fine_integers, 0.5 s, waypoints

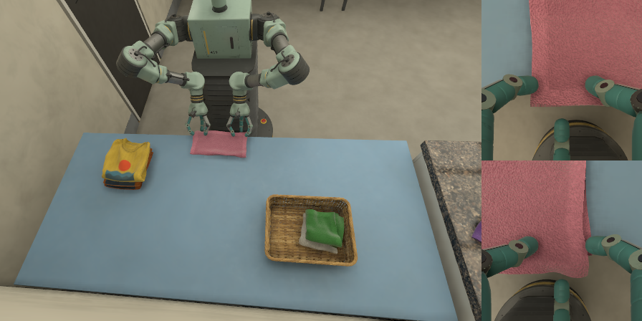R 433 -104 815, 54 0 -84, -43 -86 -27, 56, tips 0 -36 146, 31 18 146, -31 18 146. L 436 99 818, 55 0 -84, 42 -86 27, 56, tips 0 36 147, 31 -18 147, -31 -18 147. Base. Camera 1166 228 1835, -49 -10 -87, -8 99 -7
43309,-10354,81463,-27816,7555,-8167,5615,0,-3588,14643,3139,1798,14616,-3132,1811,14650,43616,9858,81757,27788,7479,8242,5574,0,3586,14673,3092,-1794,14653,-3122,-1793,14659,0,0,0

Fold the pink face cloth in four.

43326,-10305,81335,-27836,7554,-8136,5610,0,-3637,14646,3167,1779,14608,-3119,1815,14656,43709,9726,81624,27803,7468,8221,5591,0,3612,14648,3119,-1818,14660,-3130,-1762,14612,18,-1,0
